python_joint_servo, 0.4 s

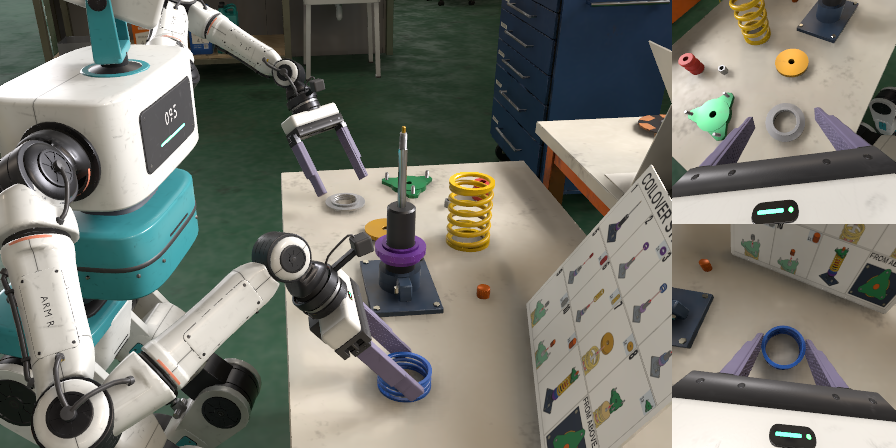R joints 31 44 -36 121 -144 80 33, 535 -196 26, 62 17 -77, 26 -97 0, 76. L joints 50 116 -74 130 -64 31 -39, 353 379 53, 49 -37 -79, -60 -80 0, 112. Torso joints 203. Base. Camera 574 -985 670, -15 87 -46, 99 16 -2
right.servo_j([0.550, 0.762, -0.622, 2.112, -2.521, 1.389, 0.581])
right.gripper.move(0.076)
left.servo_j([0.879, 2.028, -1.285, 2.261, -1.118, 0.538, -0.689])
left.gripper.move(0.112)
torso.move(0.203)
base.move(0.000, 0.000, 0.000)

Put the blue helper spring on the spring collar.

right.servo_j([0.629, 0.733, -0.610, 2.142, -2.474, 1.480, 0.596])
right.gripper.move(0.067)
